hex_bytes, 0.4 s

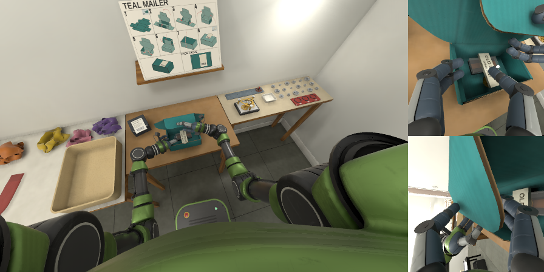R -135 694 491, -91 30 29, 38 90 24, 56, tips 0 -39 146, 12 34 147, -12 34 147. L -210 747 439, 23 55 80, 96 -25 -10, 44, tips 0 32 146, 12 -30 147, -12 -29 146. Base. Camera 851, 0 86 52, 100 0 0

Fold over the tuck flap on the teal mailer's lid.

8368A64F180A88E64385A8007EF7FC8008008008008008008E574271174F8F68B4A0080080080080080080080082C7FC800800800
